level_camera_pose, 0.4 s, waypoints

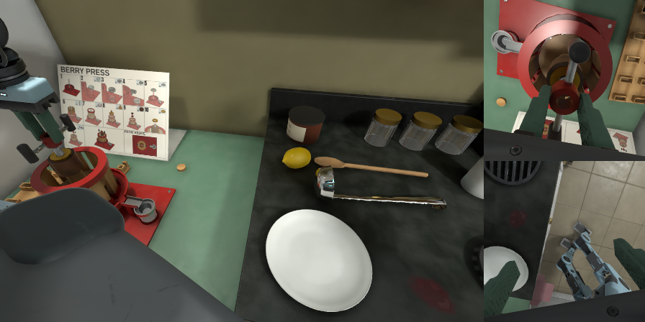R 374 145 -14, 0 100 1, 29 1 -96, 110. L -415 296 398, 0 100 0, -98 0 18, 32. Base. Head 33 43. Camera 1370, 0 68 73, 100 0 0
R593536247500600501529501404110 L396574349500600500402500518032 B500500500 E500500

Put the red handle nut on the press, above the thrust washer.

R593536247501600502529501404110 L396576349500600500402500518000
